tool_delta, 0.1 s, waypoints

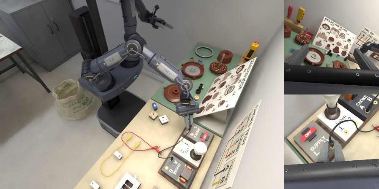R 219 775 384, 13 76 -64, -98 -1 -20, 11. L 154 594 1067, 72 7 -69, -60 -43 -67, 110. Base. Camera 876, -3 79 61, 100 4 0

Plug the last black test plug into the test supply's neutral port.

R491500509500500500489 L500500500500500500500 B500500500
